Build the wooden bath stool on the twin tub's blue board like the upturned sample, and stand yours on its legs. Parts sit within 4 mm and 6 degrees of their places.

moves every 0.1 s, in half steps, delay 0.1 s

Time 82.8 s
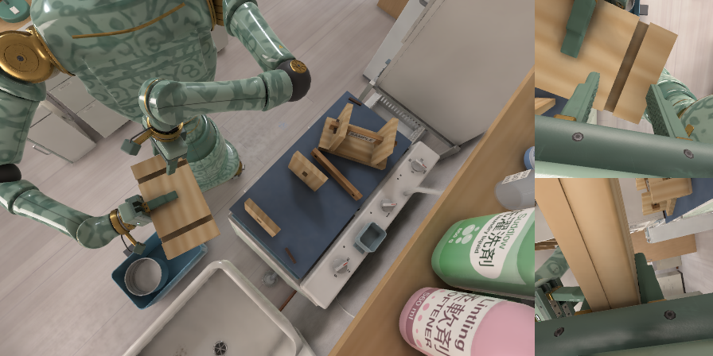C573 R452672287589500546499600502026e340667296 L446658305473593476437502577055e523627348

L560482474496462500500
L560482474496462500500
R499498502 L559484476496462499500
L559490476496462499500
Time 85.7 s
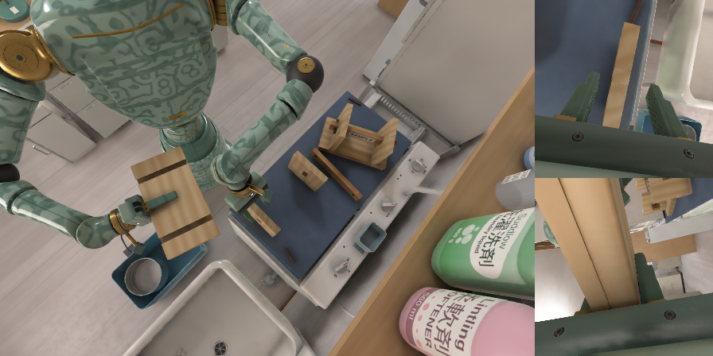C573 R452672287589500546499600502026e340666296 L508692280536587465431500428055e532630355

L507548499e495514496
L510562497e493520495
L509560495
L508556497
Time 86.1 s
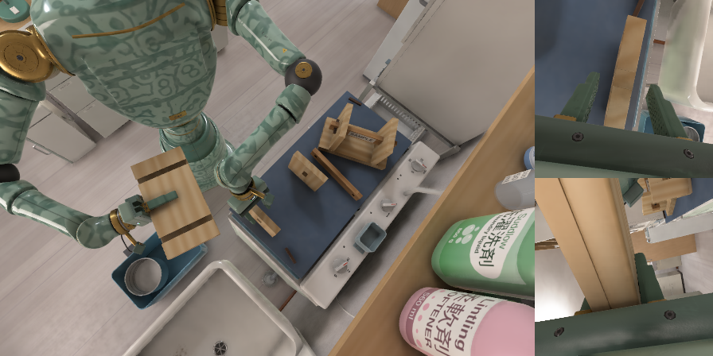C573 R452672287589500546499600502026e340666296 L509701279536587465430500428055e531633354

L506546496
L503526497
L500510500
hold
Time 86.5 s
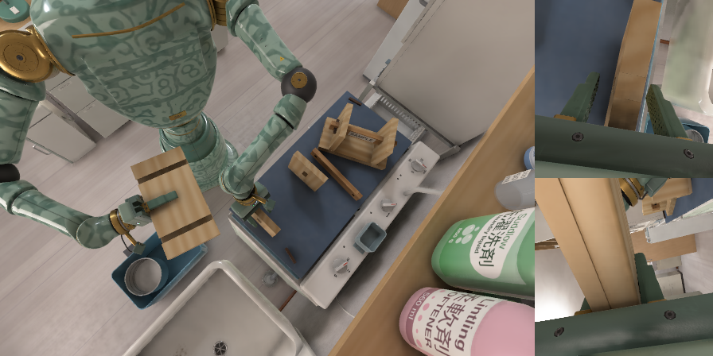C573 R452672287589500546499600502026e340666296 L510711278536587465430500428055e530639354

L499498502500502500460
L499498502500502500460
L500498500500500500465
hold
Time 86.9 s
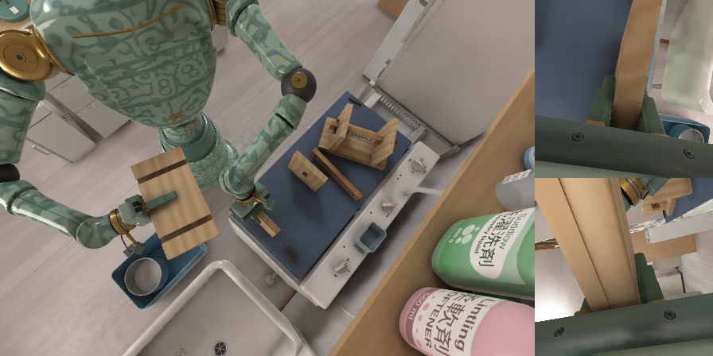C573 R452672287589500546499600502026e340666296 L510711278535587465430500429022e530639354

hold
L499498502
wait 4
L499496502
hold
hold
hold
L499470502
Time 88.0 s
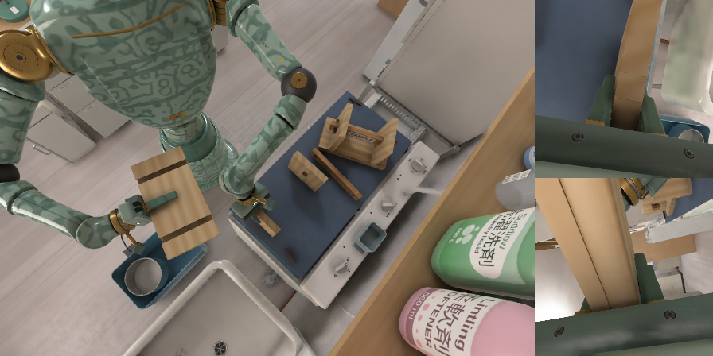C573 R452672287589500546499600502026e340666296 L510711278536587465430500428022e530639354

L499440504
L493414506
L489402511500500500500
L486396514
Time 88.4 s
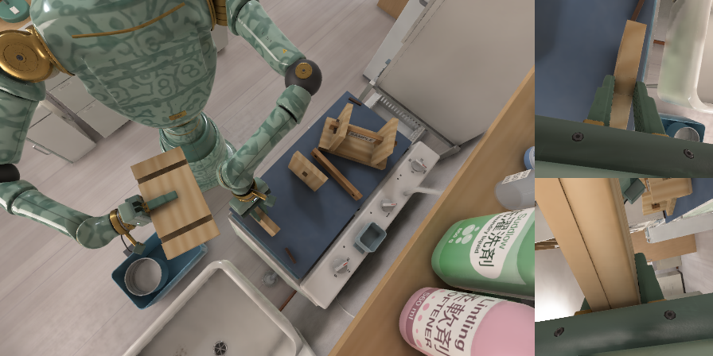C573 R452672287589500546499600502026e340666296 L510697279536587465430500429022e531633355

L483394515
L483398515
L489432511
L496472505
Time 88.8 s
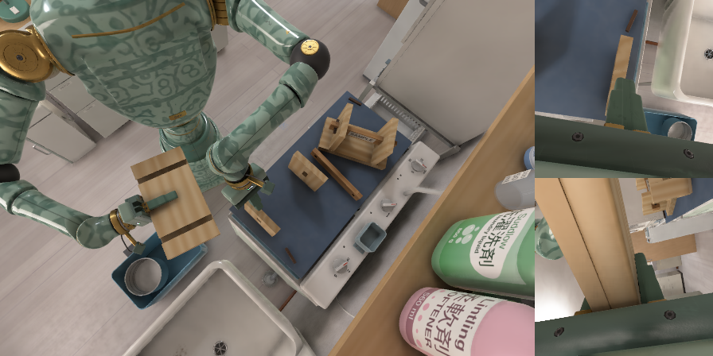C573 R452672287589500546499600502026e340666296 L506676282536586464430500429000e532619357

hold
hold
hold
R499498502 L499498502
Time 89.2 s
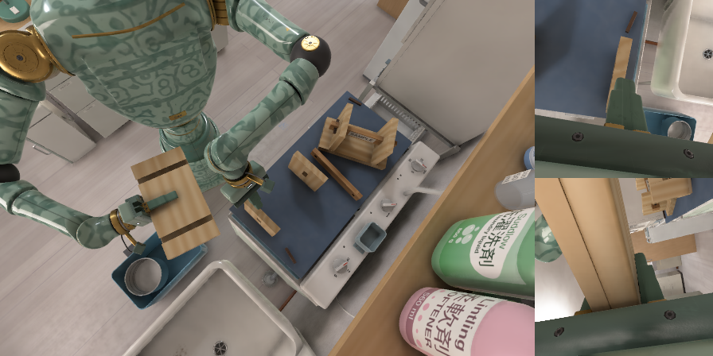C573 R452672287589500546499600502026e340666296 L506675282536587465430500429000e532617357

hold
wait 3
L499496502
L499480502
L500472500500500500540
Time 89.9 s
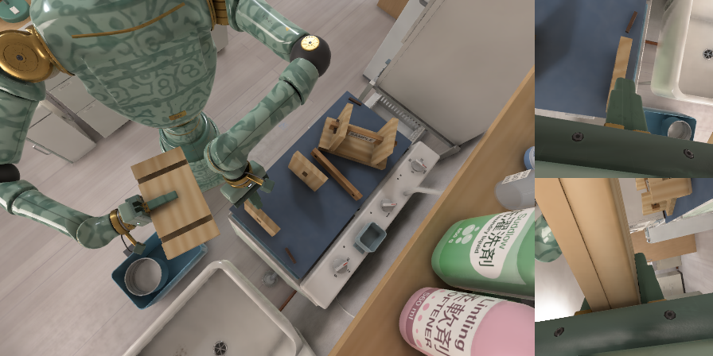C573 R452673287589500546499600502026e340666296 L506675282536587465430500428000e532617357

L503508499500500500540
R499498502 L505556498500500500540
L507580499500500500524
L505578498
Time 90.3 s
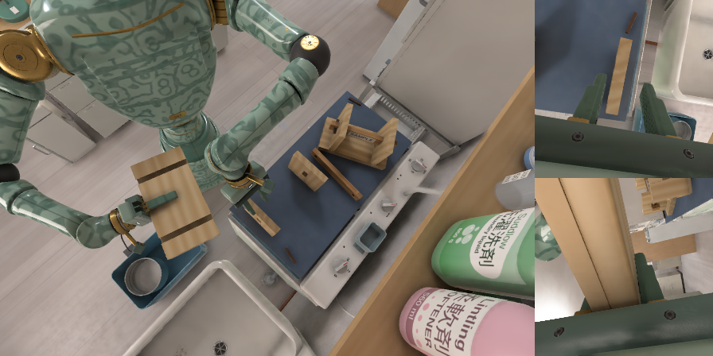C573 R452672287589500546499600502026e340666296 L507677282536587465430500428040e532619357

L503560499
L502544501
L502522501498498499500
hold
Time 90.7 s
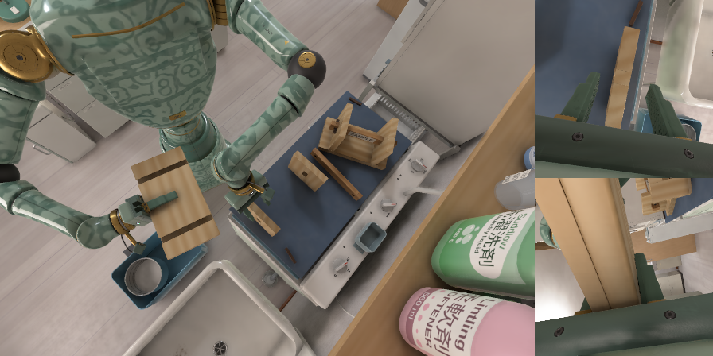C573 R452673287589500546499600502026e340666296 L508691281536587465430500428055e532627355

L497498501500500500500
hold
L499502502
L505524498
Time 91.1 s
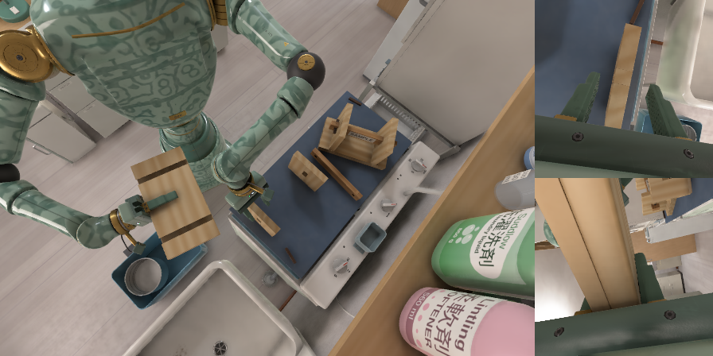C573 R452673287589500546499600502026e340666296 L508692281536587465431500428055e532628355

L509550495
L509562493
L507560492
L507556492
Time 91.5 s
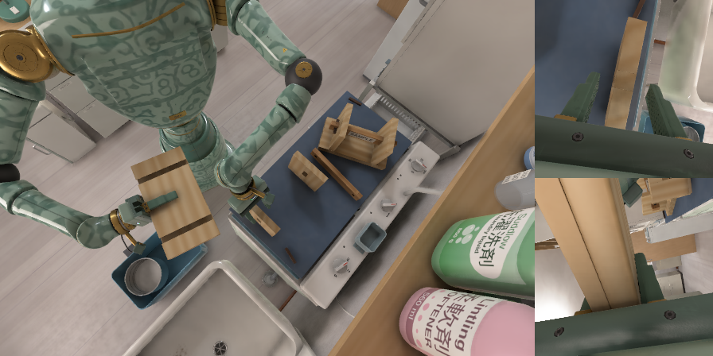C573 R452673287589500546499600502026e340666296 L509701280536587466431500428055e531633355

L507548494e490524494
L504528500e495508496
hold
hold
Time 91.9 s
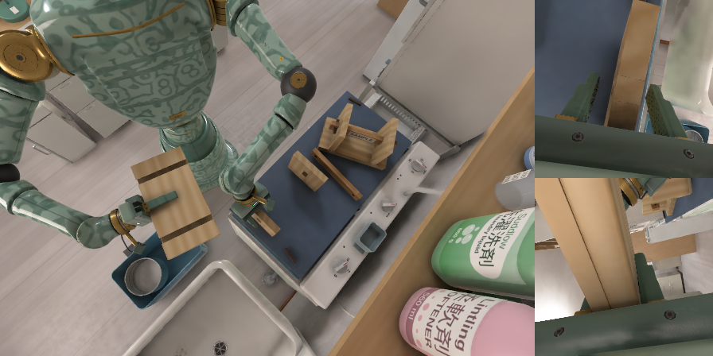C573 R452673287589500546499600502026e340666296 L510710278536587465431500428055e529638354

L500498500500500500460
L500498500500500500460
L499498502500500500460
L499498502
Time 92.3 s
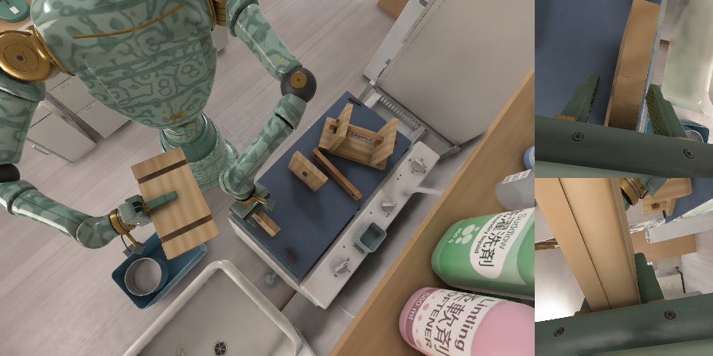C573 R452673287589500546499600502026e340666296 L510710278536587465431500428055e529638354

hold
L499500502500500500460
L499500502500500500479
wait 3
L499472502
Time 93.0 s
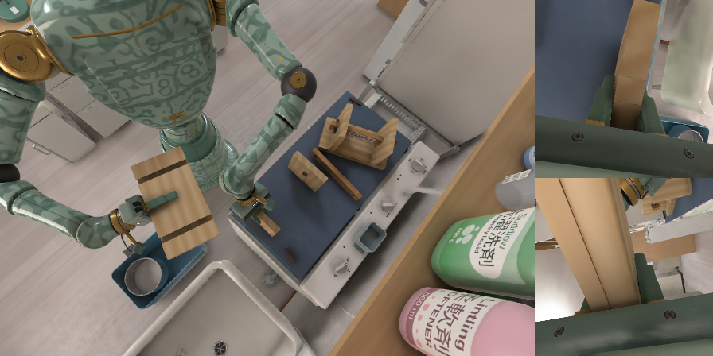C573 R452673287589500546499600502026e340666296 L510710278536587465431500428022e529638354

L499442502
L494412504
L487400510
L484392513
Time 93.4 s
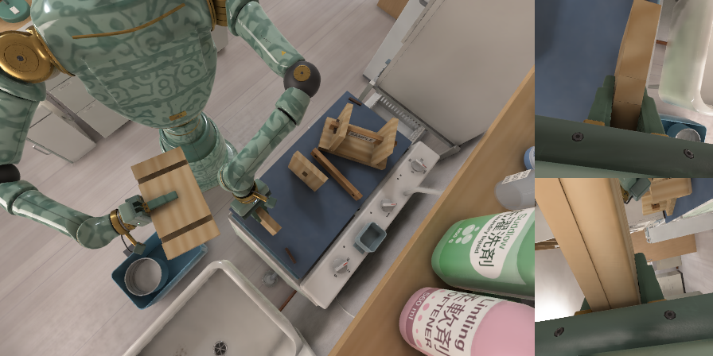C573 R452673287589500546499600502026e340666296 L510701279536587465431500428022e531632354

L484390513
L483394515
L484398513
L487416512
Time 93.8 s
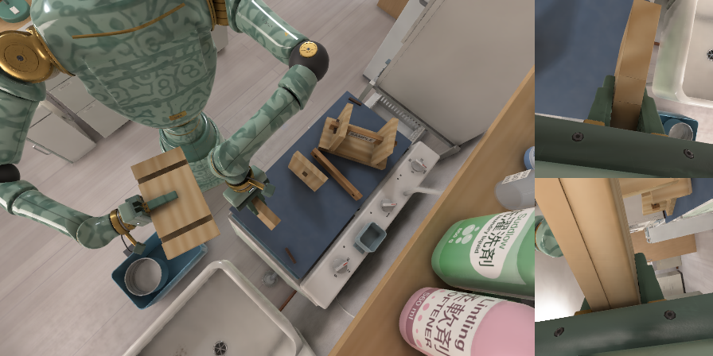C573 R452673287589500546499600502026e340666296 L507679282536587465431500428022e532618356

L490438509
L496466505
hold
L499498502
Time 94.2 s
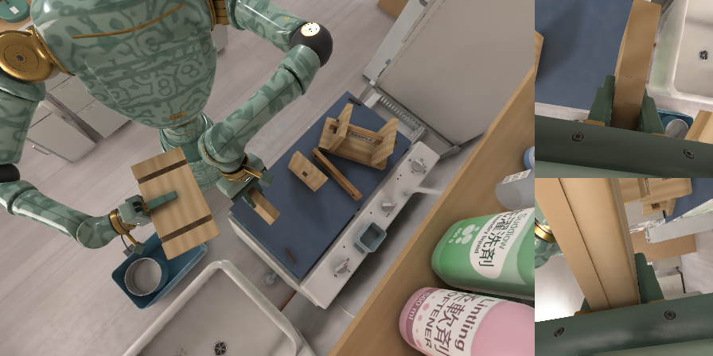C573 R452673287589500546499600502026e340666296 L505666283536587466431500428022e531610358

hold
hold
B502500503
B506501508
L500498500 B510502515
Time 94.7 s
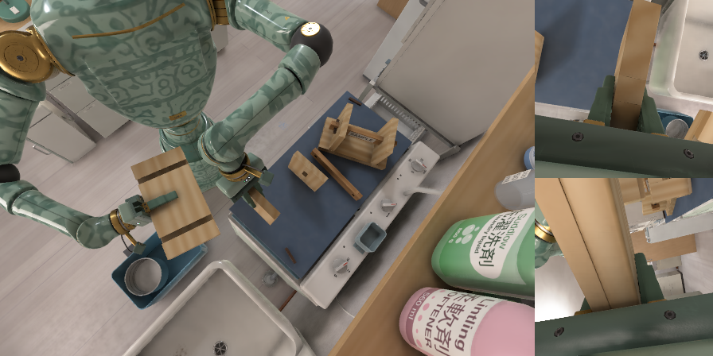C573 R452673287589500546499600502026e340666295 L505665284536587466431500428022e531610358

B513503521
R502496501 B517503526
B520504530
B522505534
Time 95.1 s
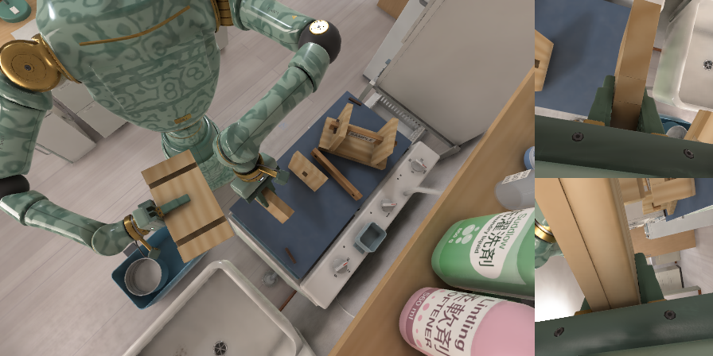C573 R462672285586500551499600502026e349666287 L515665284538587468435500424022e537610360

B523505537
B525505539
B526505539
B525506538
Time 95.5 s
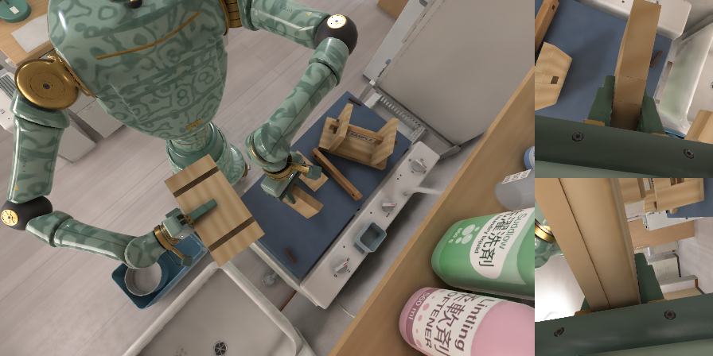C573 R480672282580500560498600502026e368666272 L533665287541587472444500417022e547610365

B524506537
B523505535
B521504533
B518503528
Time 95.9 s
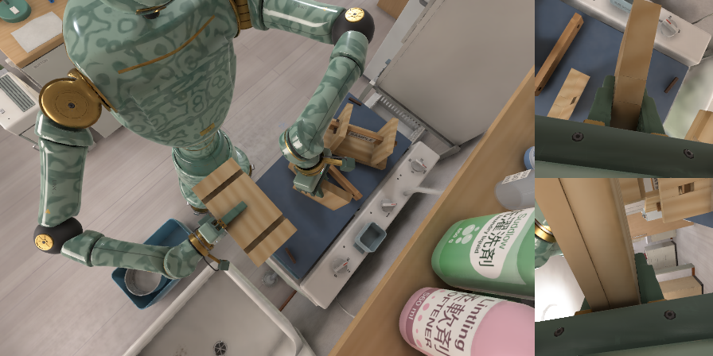C573 R499672281573500568498600501026e389666259 L551665293544587477453500412022e556610371

B515503523
B511502517
B507502511
hold
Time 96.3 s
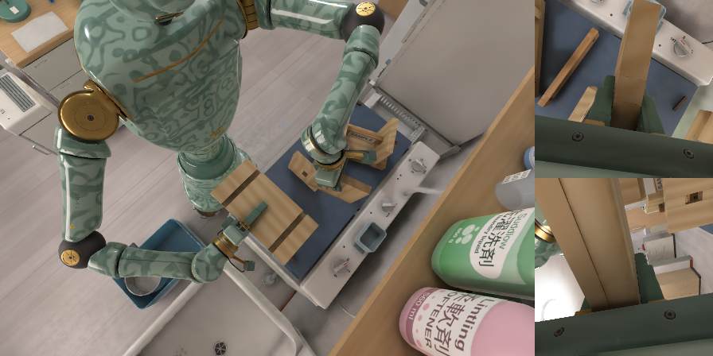C573 R512672282568500573498600501026e403666252 L563666297546587480459500409022e562610376

hold
hold
L496494502500510500500
L497492500500520500500
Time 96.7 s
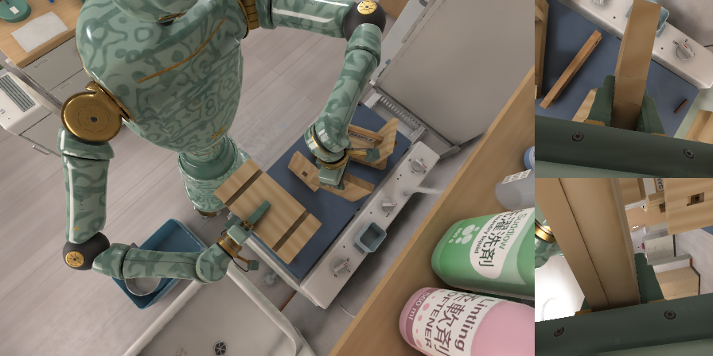C573 R513672282568500574498600501026e404666252 L564665297546587480460500408022e563610376

L499490501500526500500
L496486502499532501500
L493486502499536501500
L496486502500536500500
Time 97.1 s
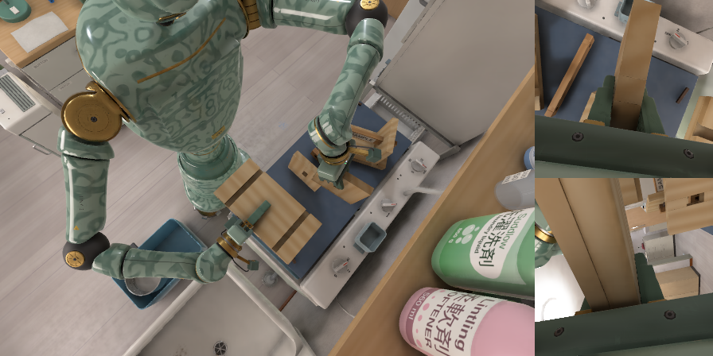C573 R513672282568500574498600501026e404666252 L563664297541587472444500417022e565611381

L496486502500536500500
L494486500500536500500
L493488502499536501500
L493486502499536501500
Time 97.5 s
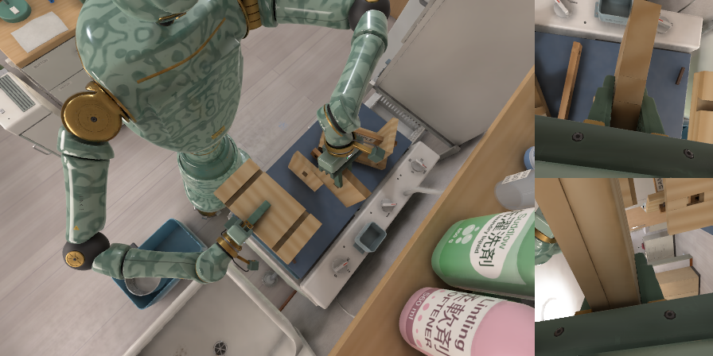C573 R513672282568500574498600501026e404666252 L562661297532587462424500435022e567612387

L494486503500536500500
L493486505500536500500
L493488505500536500500
L492488503499536501500
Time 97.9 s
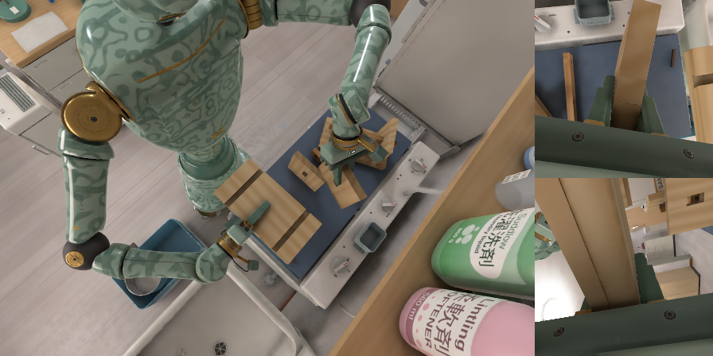C573 R513672282568500574498600501026e404666252 L561659298521587455409500458022e569613392

L493486502499536501500
L495486503500536500500
R497498497 L493486505500536500500
R495496493500500497500 L493486505500536500500
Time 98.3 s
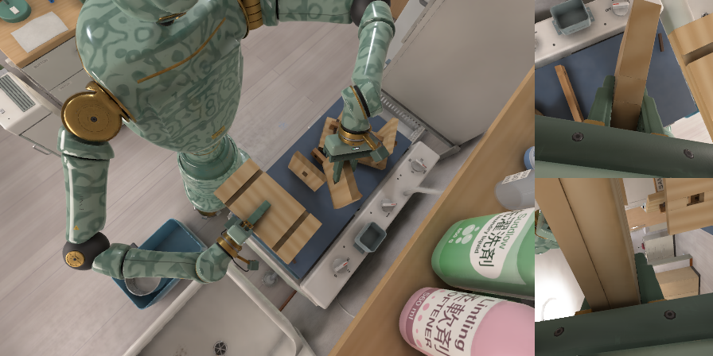C573 R513672282568500574498600501026e404666252 L560657298507587451401499484022e570614396

L490486505499538501500
L490486505499536501500
L493486505500536500500
R499498501 L495486506500536500500
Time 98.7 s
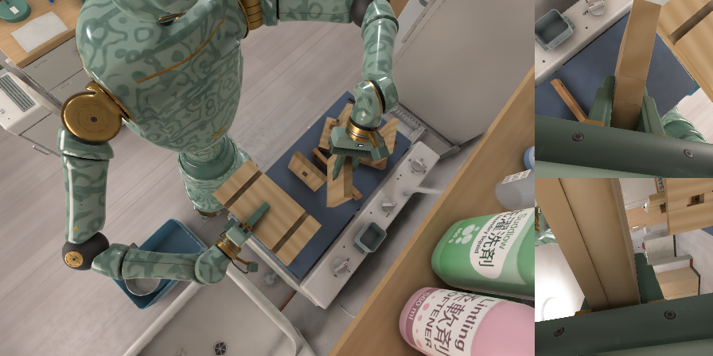C573 R512672281568500574499600501026e404666252 L558654299494587451401499510022e571615397

L492488506500536500500
L490488505500536500500
L484490497500536500500
L477492484499532501500
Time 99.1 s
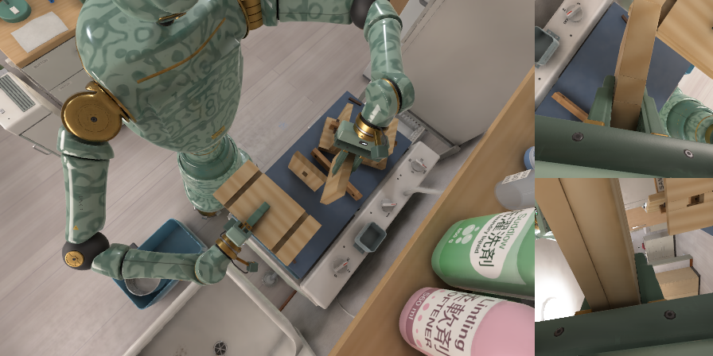C573 R512672281568500574499600501026e404666252 L557652300481587455407498536022e570615396

L469498472500520500500
L469504469500508500500
L479504478
hold
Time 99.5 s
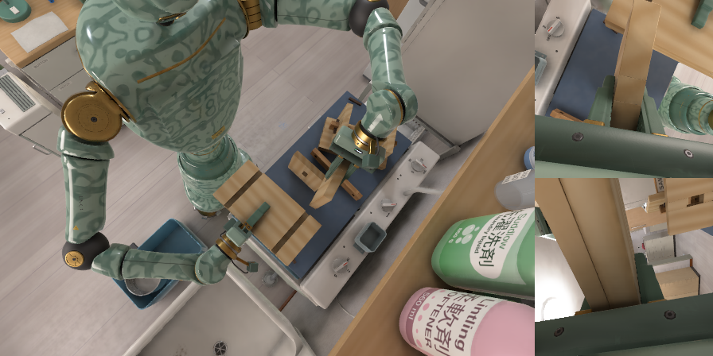C573 R512672281568500574499600501026e404666252 L551652294474587459414498551022e569615389

hold
hold
hold
hold
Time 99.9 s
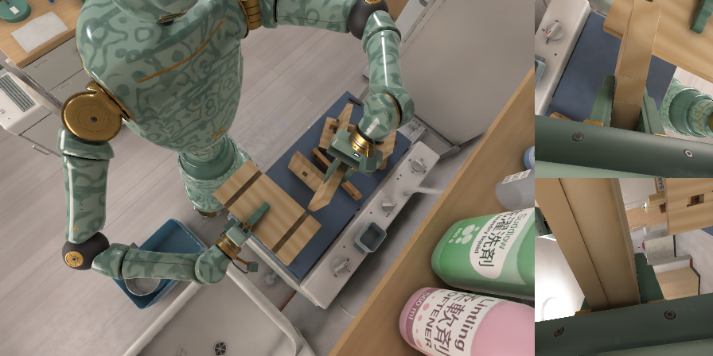C573 R512672281568500574499600501026e404666252 L550652293474587458414498550022e568616388

R500498503 L500498503
L502498504
hold
hold
hold
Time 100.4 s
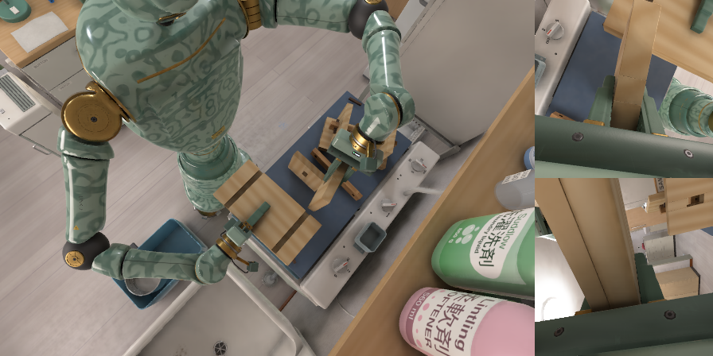C573 R512672281568500574499600501026e404666252 L551652294474587458414498550022e569616388

L493496499500500497500
L490492496498500496500
L487490494497500495500
L487492494497500494500
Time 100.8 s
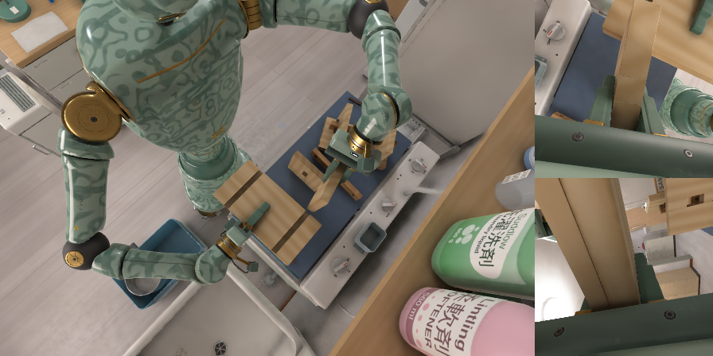C573 R512672281568500574499600501026e404666252 L549651293475587458414500550022e568615388

L488494495
L490496493
L493498496
L494500500
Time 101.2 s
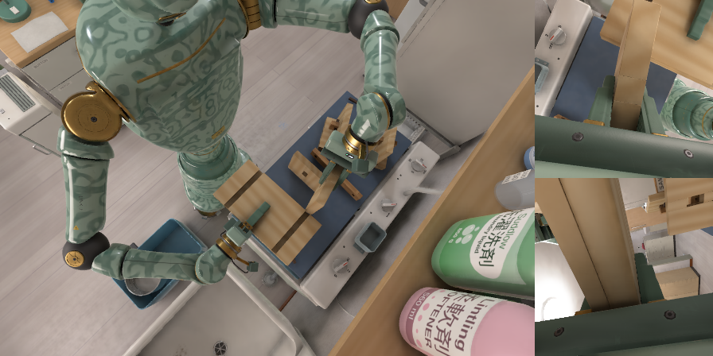C573 R512672281568500574499600501026e404666252 L547651291477587457414502550022e568614387

L496500504
L496500504
L499500501500508500500
L503500497499516501500
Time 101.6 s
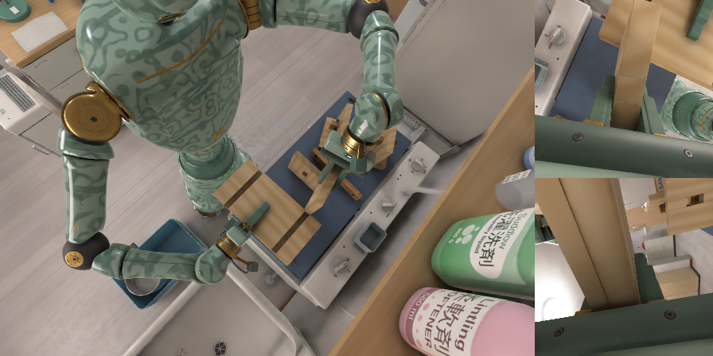C573 R512672281567500574499600501026e404666252 L547651292477587457414503550022e568614387

L505500494500520503500
L505498494501520501500
L503498494500520500500
L501498493500518500500
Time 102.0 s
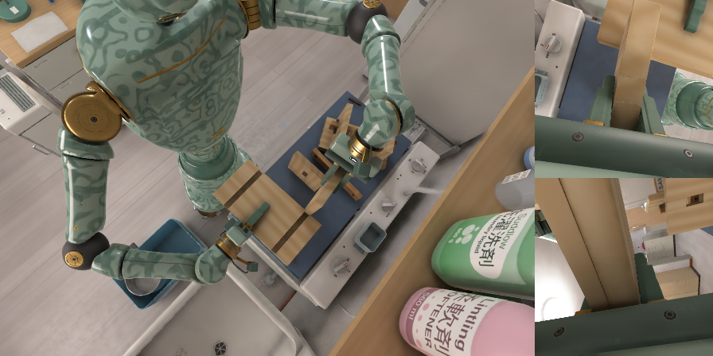C573 R512672281567500574499600501026e404666252 L549651290471587461421502562022e567615384

L498498493500512503500
L495498490502506504500
hold
hold
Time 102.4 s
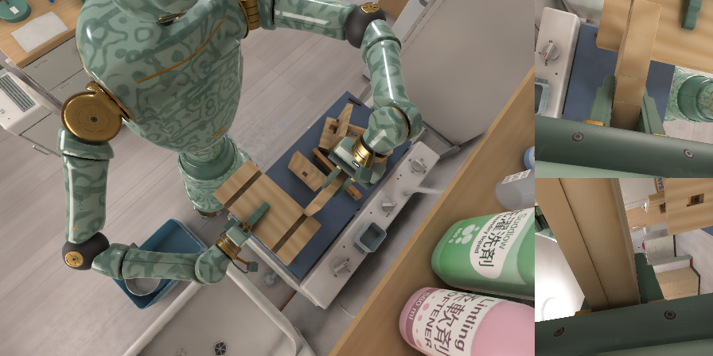C573 R512672281567500574499600501026e404666252 L549651288468587463426501567022e565615380

L496498502501500501500
hold
hold
L481500483
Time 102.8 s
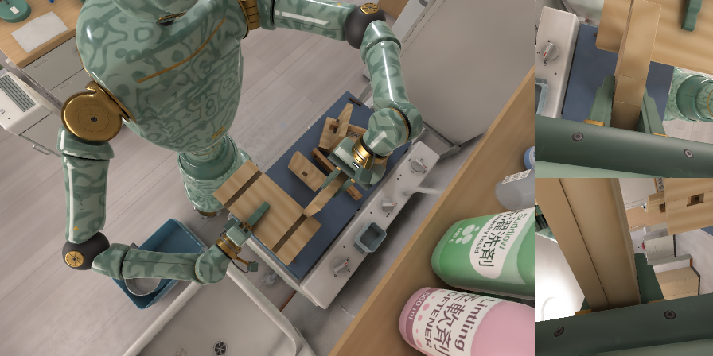C573 R512672281567500574499600501026e404666252 L549651288468587464426500567022e565615380

L466500464
L455500454
L454500453
L454500453
